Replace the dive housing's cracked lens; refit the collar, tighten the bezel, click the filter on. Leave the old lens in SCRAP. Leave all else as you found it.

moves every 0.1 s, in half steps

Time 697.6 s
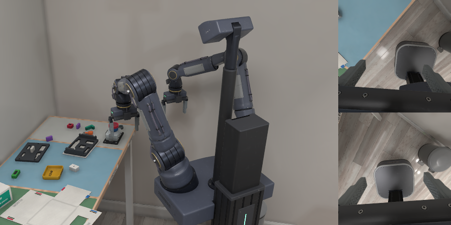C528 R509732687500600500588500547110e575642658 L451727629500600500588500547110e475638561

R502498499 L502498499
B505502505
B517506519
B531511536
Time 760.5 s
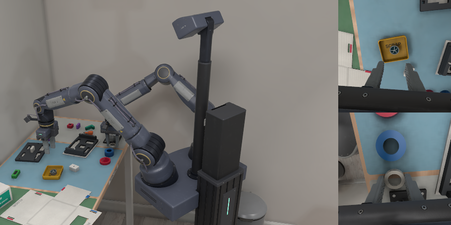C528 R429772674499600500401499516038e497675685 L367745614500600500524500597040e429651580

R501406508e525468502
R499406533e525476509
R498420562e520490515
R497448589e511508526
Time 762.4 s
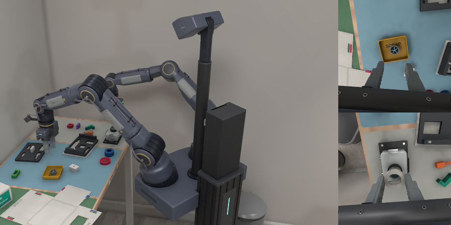C528 R427751700500600500401500516038e503674692 L367745614500600500524500597040e429651580

R505518507
R505538511
R502540510
R502530506
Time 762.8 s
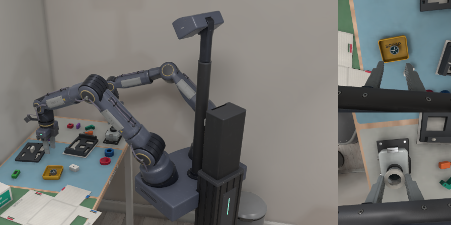C528 R427757702500600500401500516038e502677694 L367745614500600500524500597040e429651580

R503522503
R504514500
R504510500
R502510499
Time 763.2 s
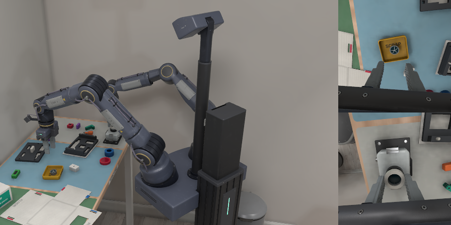C528 R427761702500600500401500516038e502678694 L367745614500600500524500597040e429651580

R502506499
hold
hold
R503500501500500500517
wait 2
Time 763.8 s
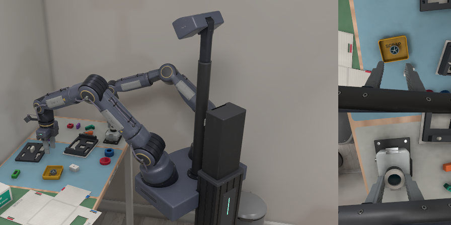C528 R427762702500600500401500516043e501679694 L367745614500600500524500597040e429651580

hold
hold
hold
R503486497
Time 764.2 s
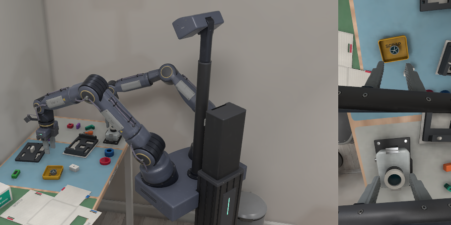C528 R427762702500600500401500516055e501679694 L367745614500600500524500597040e429651580

R502466495
R502458473500500500509
R502466438
R501482410
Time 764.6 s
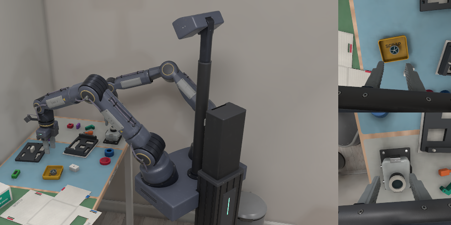C528 R427755693500600500401500516056e502674691 L367745614500600500524500597040e429651580

R501492402
R501498395
R502498397
R500508404
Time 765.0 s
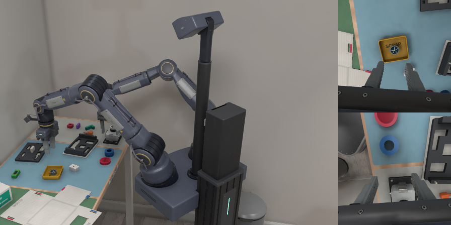C528 R427755671500600500401500516064e500669683 L367745614500600500524500597040e429652580

R500526413
R502540434498500501500
R501546462
R502534488
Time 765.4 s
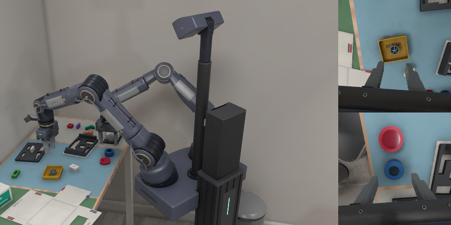C528 R426763659500600500401500516064e496671677 L367745614500600500524500597040e429652580

hold
hold
R503498501
hold
R503510501
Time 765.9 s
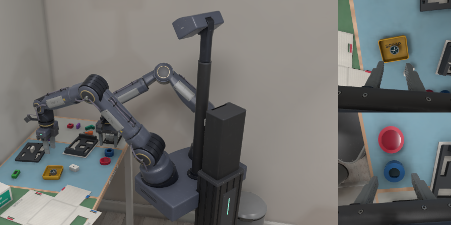C528 R426764659500600500401500516064e495672677 L367745614500600500524500597040e429651580

R504528498
R504540498
R504540498
R502532499
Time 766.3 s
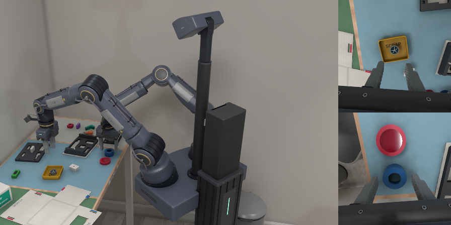C528 R427772659500600499401500516064e493675677 L367745614500600500524500597040e429651580

R502522499
R503512501
R503504501
hold
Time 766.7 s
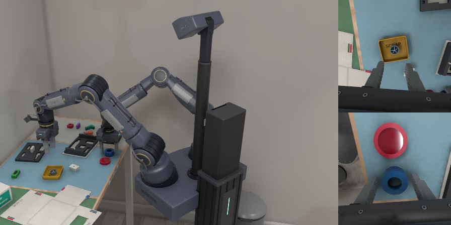C528 R427776659500600500401500516064e492677677 L367745614500600500524500597040e429651580

R502498499500500500471
hold
R502500499
hold
hold
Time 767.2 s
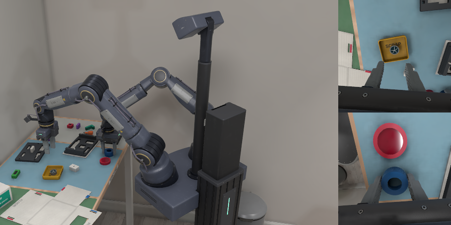C528 R426776659500600499401500516047e491677677 L367745614500600500524500597040e429651580

hold
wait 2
R504480500501496502500
R504458500501490502500
R502432499500474500500
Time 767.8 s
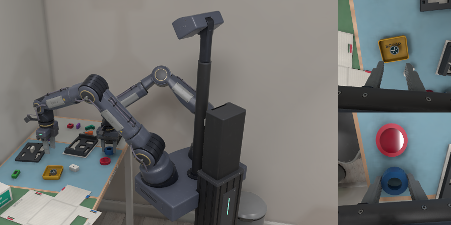C528 R427772659499600500401499512047e493674678 L367745614500600500524500597040e429651580

R502416504500456500500
R504410520500444500500
R506416539500436500500
R508440564500432500500
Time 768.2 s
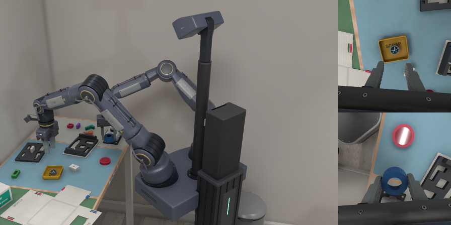C528 R427754663500600500404500473047e499669681 L367745614500600500524500597040e429651580

R510462585500434500500
R513482597500438500500
R511496597500444500500
R512500599500446500500
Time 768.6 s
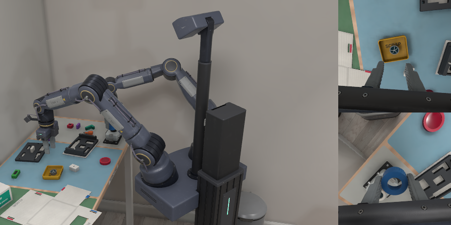C528 R429749683500600499427500432047e505671692 L367745614500600500524500597040e429652580

R511500591501450502500
R510500574503458501500
R507498551502470499500
R504498524500486500500
